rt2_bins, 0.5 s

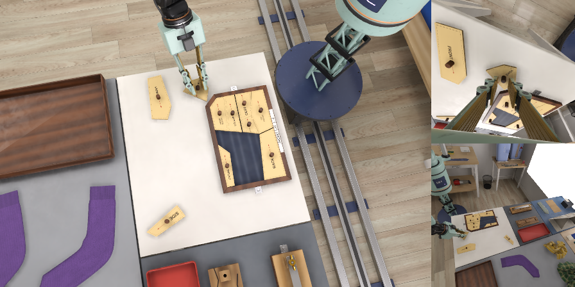R 721 -169 37, 12 46 -88, -97 25 0, 30. Base. Camera 1005 242 1033, -19 -20 -96, -77 64 2

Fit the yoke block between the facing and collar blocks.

0 128 128 128 128 128 128 255 128 128 128
